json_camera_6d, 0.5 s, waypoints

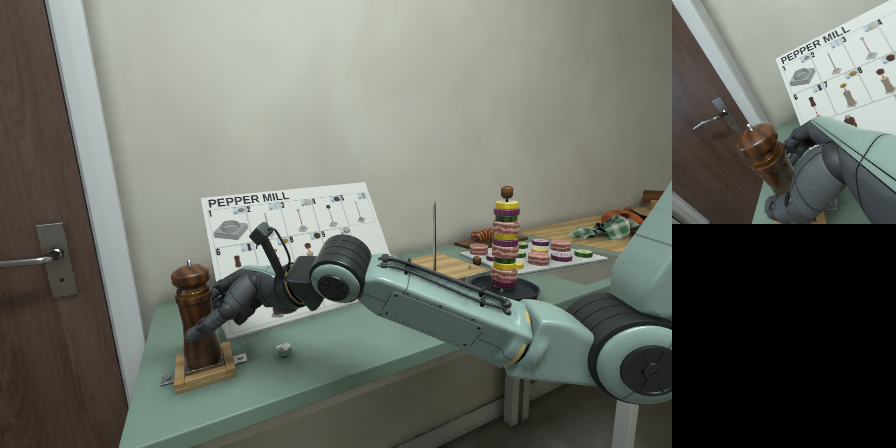R -216 153 523, -81 58 -7, -21 -17 96, 59, tips 19 17 149, 31 96 150, 8 96 150, -13 51 71. Base. Camera 325, -6 -98 -19
{"arm": {"position": [-0.216, 0.153, 0.523], "rotation": [-0.541, -0.800, -0.259, -0.209, -0.171, 0.963], "gripper": 0.059, "thumb": [0.019, 0.017, 0.149], "index": [0.031, 0.096, 0.150], "middle": [0.008, 0.096, 0.150], "ring": [-0.013, 0.051, 0.071]}, "base": [0.000, 0.000, 0.000]}

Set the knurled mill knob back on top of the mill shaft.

{"arm": {"position": [-0.216, 0.154, 0.523], "rotation": [-0.542, -0.799, -0.259, -0.208, -0.171, 0.963], "gripper": 0.074, "thumb": [0.020, 0.010, 0.149], "index": [0.031, 0.103, 0.150], "middle": [0.008, 0.103, 0.150], "ring": [-0.013, 0.048, 0.080]}, "base": [0.000, 0.000, 0.000]}
